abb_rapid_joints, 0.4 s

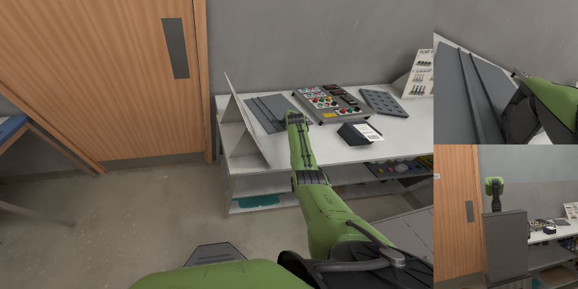R joints 40 25 56 -44 23, 714 -460 19, 29 -17 -94, 82 -47 34, 0, tips 21 44 80, 17 47 124, 6 44 74, -10 40 66. Torso joints 686. Base. Camera 126 -9 577, 64 -7 -76, -10 -99 0
MoveAbsJ [40.1,25.1,56.2,-44.5,23.0], vmax, fine, tool0;
g_MoveTo 0.0;
Set_thumb [21.3,43.7,80.3];
Set_index [17.2,47.5,124.4];
Set_middle [6.2,43.8,74.3];
Set_ring [-9.8,40.0,65.9];
Set_torso [685.9];
Set_base [0.0,0.0,0.0];

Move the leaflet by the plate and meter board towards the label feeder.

MoveAbsJ [40.1,24.8,56.4,-44.6,22.7], vmax, fine, tool0;
Set_thumb [21.3,43.7,79.9];
Set_index [16.8,48.7,124.3];
Set_middle [6.2,43.1,74.4];
Set_ring [-9.8,40.0,66.6];
